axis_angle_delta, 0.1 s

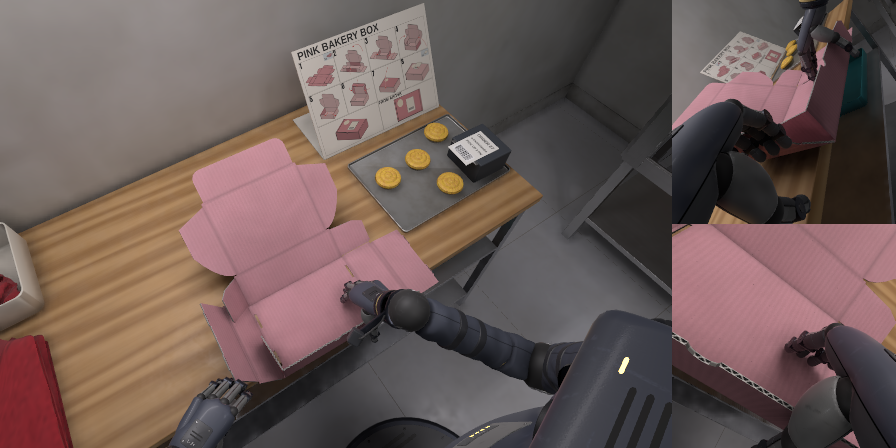R 421 -67 822, -7 8 -99, 100 1 -7, 96, tips 16 -8 123, 21 106 124, 4 111 125, -13 107 121, -28 104 102. L 378 243 896, 27 -32 -91, -39 83 -40, 49, tips 15 -15 125, 21 -79 126, 4 -79 125, -12 -79 122, -27 -82 109. Base. Camera 173 154 1728, 45 -29 -84, -54 -84 0

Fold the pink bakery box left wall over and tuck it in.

right position: -0.3 0.0 -0.7; rotation: 0.06 0.99 0.08 1.9; gripper: 8.6; thumb: -0.1 0.0 0.0; index: 0.0 0.0 0.0; middle: 0.1 -1.0 0.1; ring: 0.0 0.0 0.0; little: 0.0 0.0 0.0
left position: 0.3 4.8 -1.6; rotation: 0.38 0.36 -0.85 3.8; gripper: 5.0; thumb: 0.0 0.0 0.0; index: 0.0 0.0 0.0; middle: 0.0 -0.1 0.0; ring: 0.0 0.0 0.0; little: 0.0 0.0 0.0
base: 0.0 0.0 0.0
